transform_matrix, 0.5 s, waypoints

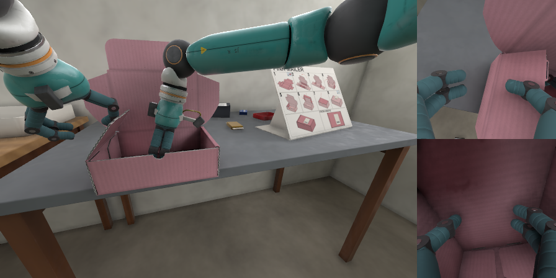R 548 -2 21, 1 28 -96, -99 15 4, 74, tips 0 -46 145, 12 46 146, -12 44 147. L 556 132 111, 62 -3 -78, 18 -97 18, 51, tips 0 34 132, 12 -34 133, -12 -34 134. Base. Camera 188 -26 203, 90 -26 -36, -28 -96 0
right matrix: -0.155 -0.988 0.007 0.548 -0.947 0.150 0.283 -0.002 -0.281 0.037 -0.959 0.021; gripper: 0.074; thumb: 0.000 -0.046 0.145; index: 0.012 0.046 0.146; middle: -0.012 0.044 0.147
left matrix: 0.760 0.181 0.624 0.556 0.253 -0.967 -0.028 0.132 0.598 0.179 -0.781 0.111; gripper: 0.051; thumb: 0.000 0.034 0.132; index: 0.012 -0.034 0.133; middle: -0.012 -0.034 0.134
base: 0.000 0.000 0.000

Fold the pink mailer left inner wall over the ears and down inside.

right matrix: -0.151 -0.989 0.006 0.547 -0.948 0.146 0.284 -0.002 -0.282 0.037 -0.959 0.009; gripper: 0.057; thumb: 0.000 -0.042 0.146; index: 0.012 0.042 0.147; middle: -0.012 0.042 0.147
left matrix: 0.752 -0.028 0.659 0.569 -0.016 -1.000 -0.025 0.104 0.659 0.009 -0.752 0.084; gripper: 0.061; thumb: 0.000 0.041 0.136; index: 0.012 -0.037 0.137; middle: -0.012 -0.037 0.137
base: 0.001 0.000 0.000
